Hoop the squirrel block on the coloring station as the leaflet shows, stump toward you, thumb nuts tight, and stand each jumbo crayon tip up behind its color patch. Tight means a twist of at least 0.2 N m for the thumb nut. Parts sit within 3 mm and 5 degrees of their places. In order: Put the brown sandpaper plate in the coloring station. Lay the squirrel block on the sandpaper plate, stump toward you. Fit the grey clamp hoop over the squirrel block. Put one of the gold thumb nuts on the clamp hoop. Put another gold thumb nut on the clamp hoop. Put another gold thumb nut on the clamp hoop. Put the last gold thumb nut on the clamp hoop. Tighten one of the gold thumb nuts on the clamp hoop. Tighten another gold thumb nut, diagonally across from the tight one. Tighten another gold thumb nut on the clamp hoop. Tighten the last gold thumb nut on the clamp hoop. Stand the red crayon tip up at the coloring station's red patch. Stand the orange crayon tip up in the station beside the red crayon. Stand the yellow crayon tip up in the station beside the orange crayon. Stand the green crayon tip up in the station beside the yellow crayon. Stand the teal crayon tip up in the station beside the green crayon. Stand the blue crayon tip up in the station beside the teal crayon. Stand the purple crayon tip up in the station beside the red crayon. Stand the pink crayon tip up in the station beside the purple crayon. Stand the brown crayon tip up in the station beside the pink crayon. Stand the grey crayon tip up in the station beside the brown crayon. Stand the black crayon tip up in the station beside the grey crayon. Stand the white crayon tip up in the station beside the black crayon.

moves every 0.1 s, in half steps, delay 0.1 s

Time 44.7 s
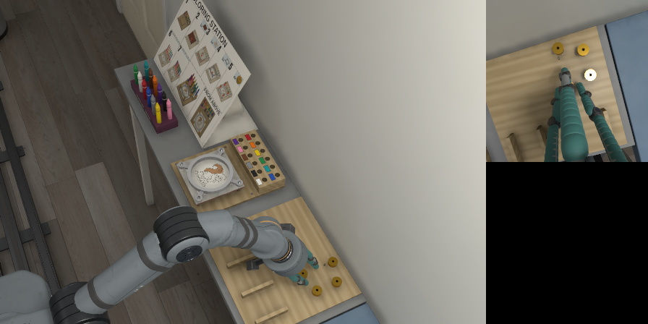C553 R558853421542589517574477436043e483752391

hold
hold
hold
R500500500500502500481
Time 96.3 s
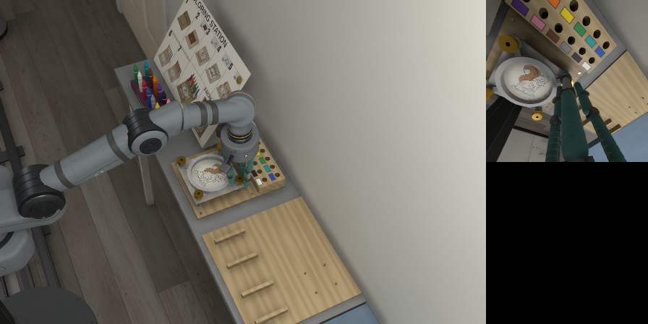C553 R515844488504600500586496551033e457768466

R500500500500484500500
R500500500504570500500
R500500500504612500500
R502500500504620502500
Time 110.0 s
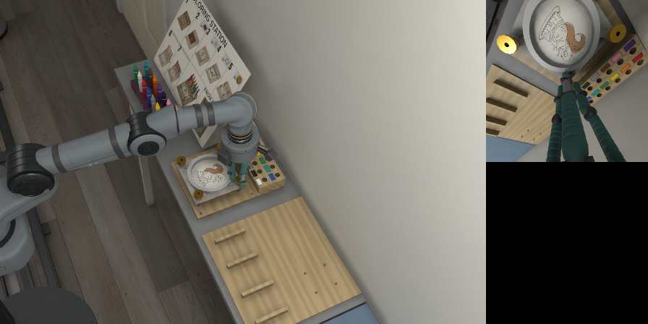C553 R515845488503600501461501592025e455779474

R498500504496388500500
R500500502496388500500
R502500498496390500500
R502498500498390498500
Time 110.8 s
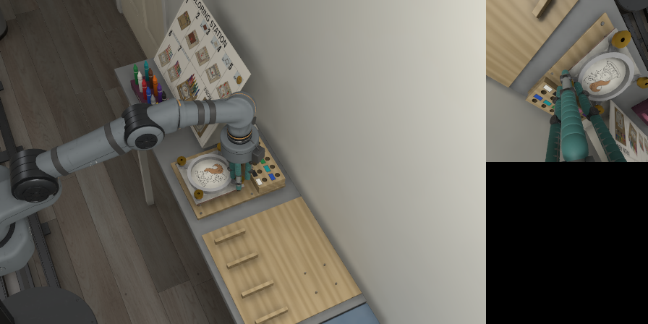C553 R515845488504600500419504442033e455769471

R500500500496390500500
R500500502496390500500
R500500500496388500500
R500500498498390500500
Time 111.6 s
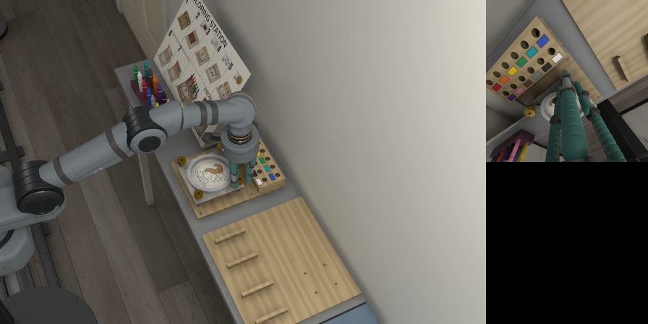C553 R515845488504600501557498418033e457767468

R500500500496404500467
R500500500500484500500
R500500500504570500500
R500500500504610500500
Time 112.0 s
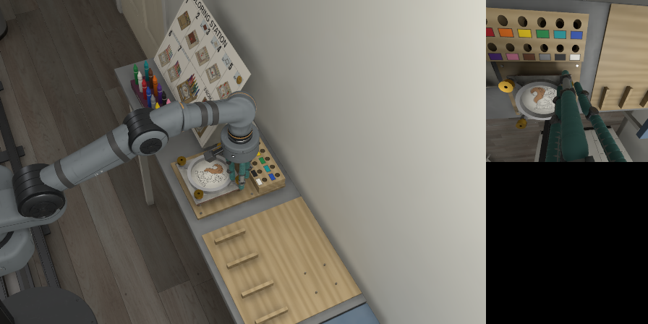C553 R515845488503600501592497460028e457768467

R502500498504618500500
R502500498504618500500
R502500498504616500500
R502500498504616500500
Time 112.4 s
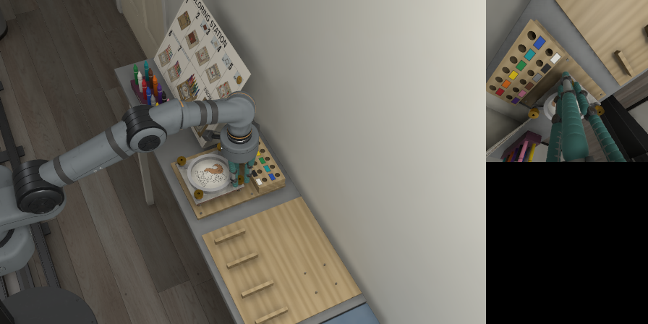C553 R515845488504600500530499405025e456767468

R502500498506616500500e496508512
R502500498506616500500
R500500498504616500500
R500500498504616500500
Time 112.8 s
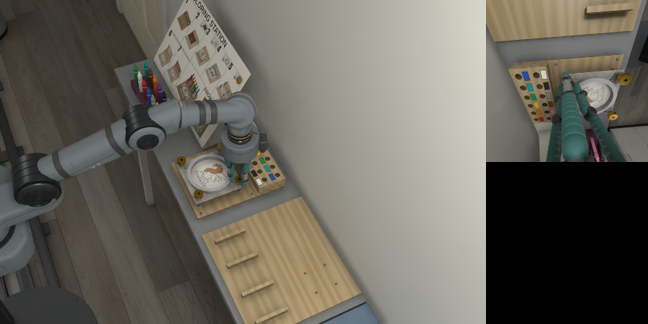C553 R515845488504600501447503415025e456769471

R500500498504616500500
R500500498504616500500
R500500500504616500500
R500500500506616500500
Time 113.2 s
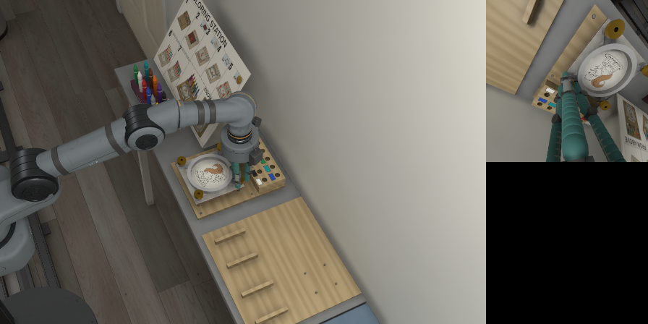C553 R515845488504600500400504498025e455772473

R500500500506616500500
R500500500506616500500e500526506
R500500500504608500500
R500500500504568500500
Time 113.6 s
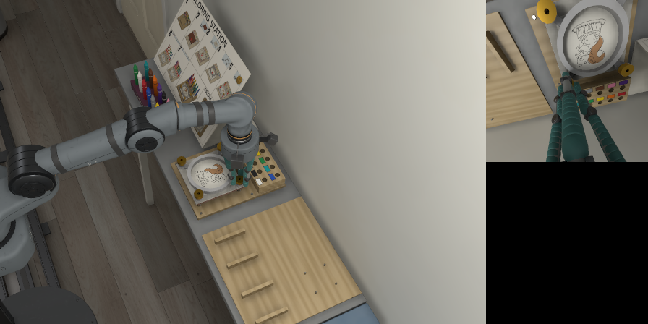C553 R515845488504600500434502575024e455777474

R500500500502524500500
hold
hold
R500500500502536500500
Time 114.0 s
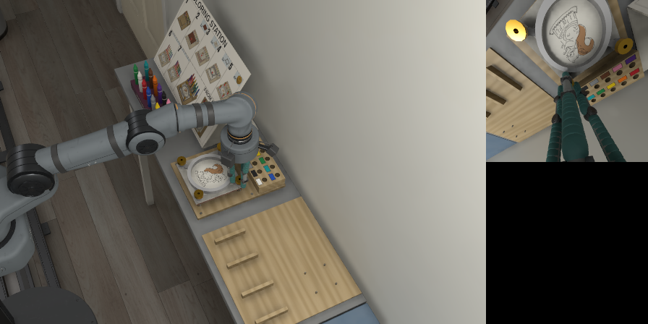C553 R515845488504600500450502586024e455778474

R500500500504564500500
R500500500502548500500
R502500500502518500500
hold
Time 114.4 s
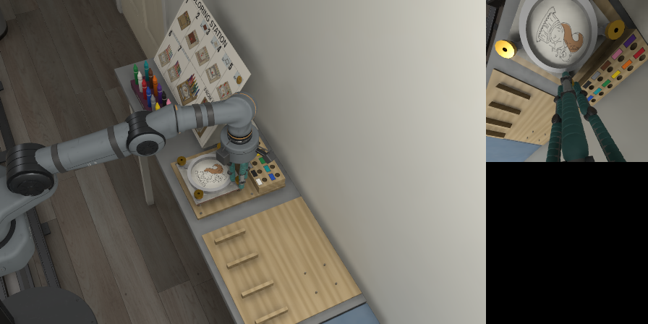C553 R515845488504600500478501597024e455779474

hold
hold
R502500502502524500500
R502500502502544500500
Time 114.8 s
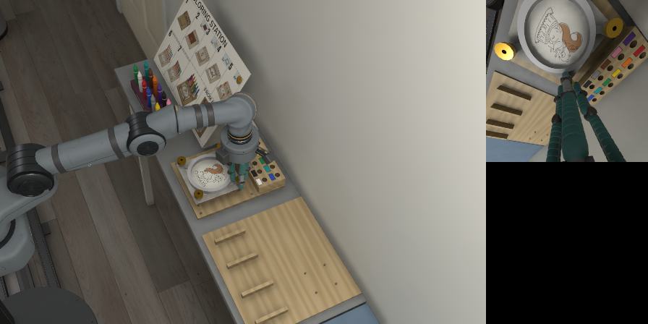C553 R515845488503600500484500599025e455780474

R502500500502534500500
hold
hold
R502500500500504498511
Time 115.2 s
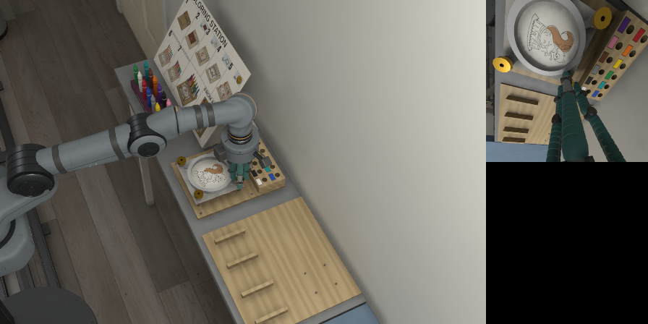C553 R515845488503600500498500600025e456780474

hold
R500500502
hold
R500496502
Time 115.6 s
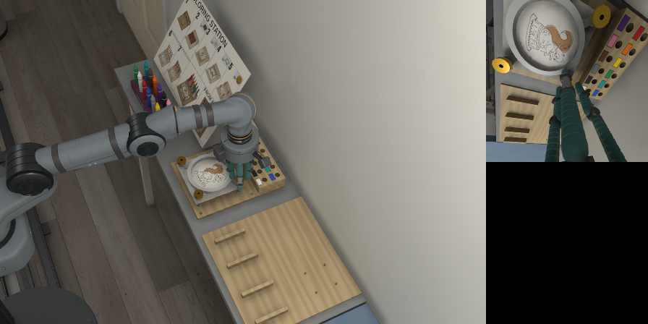C553 R515845488504600500500500600036e455780475

R498482500500496500500
R496468500500490500500
R492472502500472500500
R488484504498450500500
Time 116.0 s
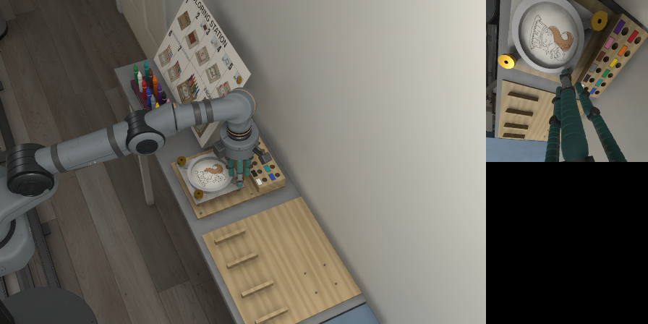C553 R514841488504600501494500600036e455778474

R482496507496426500500
R476500509496406500500e474476513
R474498509496394500500
R474498509496390500500
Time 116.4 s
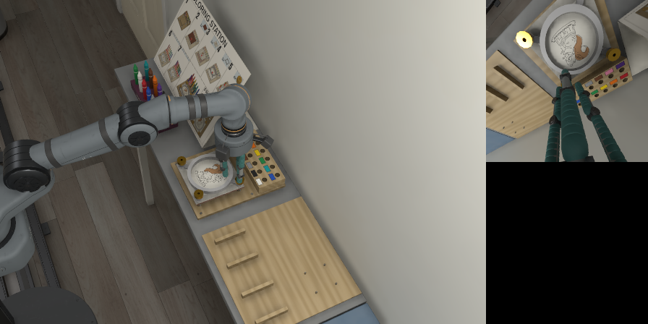C553 R510840490504600501430502571036e449771477

R474500509496390500500
R474500509496390500500
R474500509496388500500
R474500511496390500500
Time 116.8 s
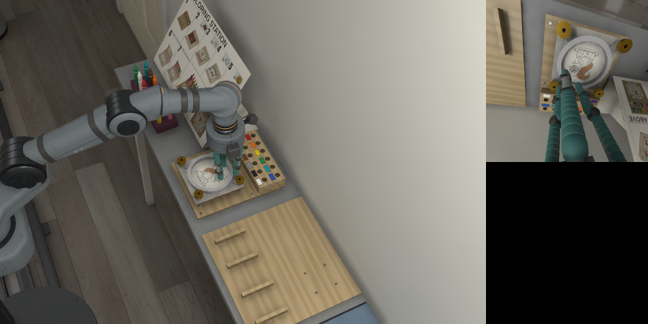C553 R505840492504600501400503507036e445765478

R474500509496388500500
R474500511496388502500
R474498511496390502500
R474500509498390502500e482478503
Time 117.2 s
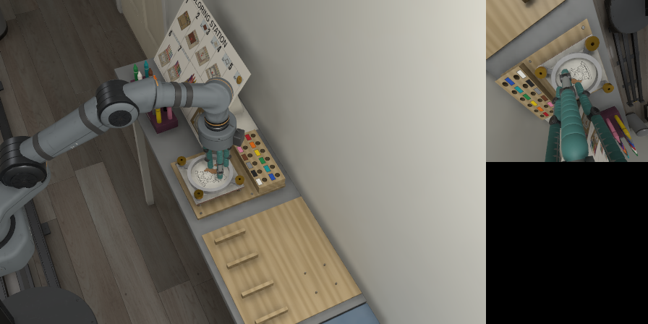C553 R499840494503600500429502430036e441758479

R474500509498388500500e482480505
R474500509498388500500
R474500511498388502500
R476500509498390502500
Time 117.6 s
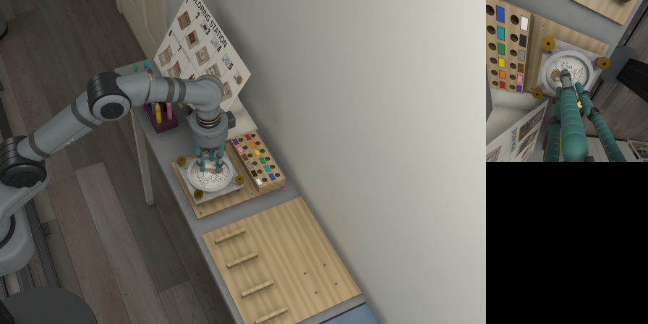C553 R493840496502600501516500401036e436752480

R474500509498390500500
R472500509498390500500
R472498511498388500500
R476500509498390502500
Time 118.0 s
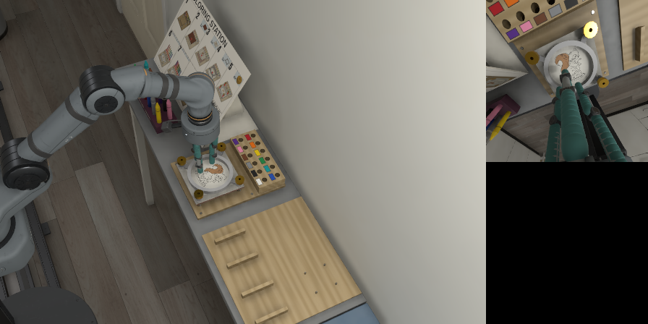C553 R487840499502600501584498445036e433746480

R476500509498388502500
R474500509498390500500
R472500511498388500500e484486505
R474500509498390500500e486490505
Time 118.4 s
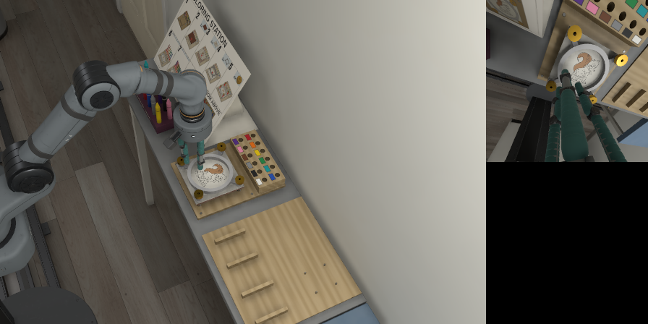C553 R482840500502600501599498515036e431744479

R474500511498388502500
R476500509498390502500
R476500509498396502500
R476500507500406500500
